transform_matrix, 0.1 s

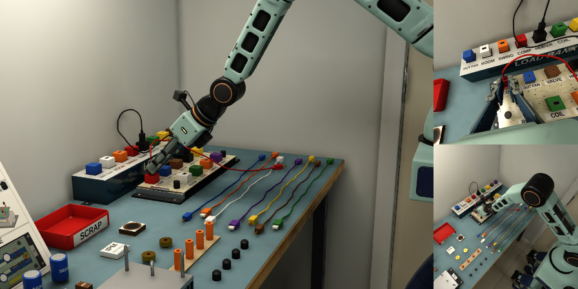R 707 52 71, 70 0 -71, 0 -100 0, 13. Base. Camera 20 1166 479, 41 -87 -27, -91 -42 -1
matrix: 0.713 0.003 0.702 0.707 0.005 -1.000 -0.001 0.052 0.702 0.004 -0.713 0.071; gripper: 0.013
base: 0.000 0.000 0.000

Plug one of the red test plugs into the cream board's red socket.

matrix: 0.712 0.003 0.702 0.707 0.006 -1.000 -0.002 0.052 0.702 0.005 -0.712 0.071; gripper: 0.000
